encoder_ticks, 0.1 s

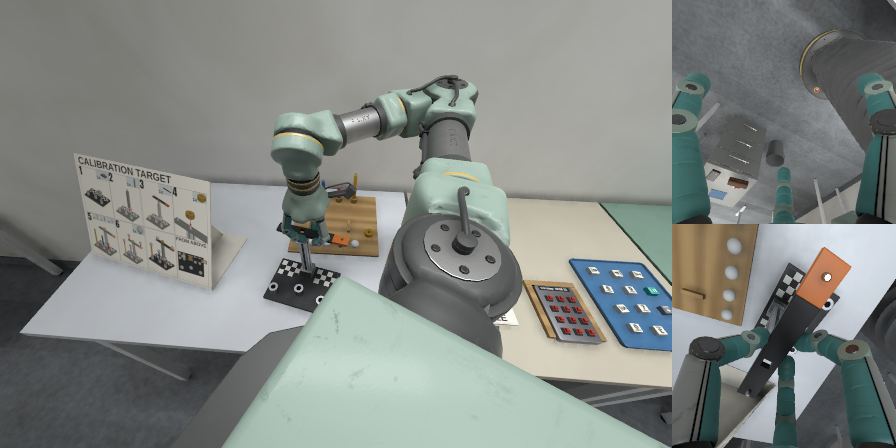R joints 92 80 -93 140 -127 109 100, 303 -352 195, 0 -2 -100, -26 97 -2, 24, tips 0 -24 147, 14 11 144, -14 11 144. L joints 124 56 -87 117 -111 138 -76, 360 274 430, 0 0 -100, 0 -100 0, 142, tips 0 82 147, 71 -41 147, -71 -41 147. Torso joints 413. Base. Head -59 48. Camera 65 -68 646, 34 -57 -75, -86 -52 0
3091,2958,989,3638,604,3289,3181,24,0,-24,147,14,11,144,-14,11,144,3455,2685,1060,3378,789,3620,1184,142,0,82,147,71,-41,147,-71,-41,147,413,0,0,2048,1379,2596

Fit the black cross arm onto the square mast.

3078,2953,971,3643,578,3274,3200,10,0,-16,143,11,6,142,-12,6,143,3448,2688,1063,3385,789,3614,1190,142,0,82,147,71,-41,147,-71,-41,147,417,0,0,2048,1379,2596
